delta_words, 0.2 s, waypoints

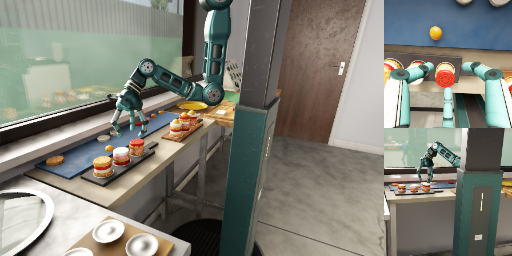R -217 335 838, 0 100 0, 79 0 62, 67, tips 0 -42 152, 36 21 153, -36 21 152. Base. Camera 426, 2 35 94, 100 -4 0

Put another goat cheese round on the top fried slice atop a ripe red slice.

R left 48 down 3 away 31 cw 1 open 1t500499500i500500500m499500500 B500500500
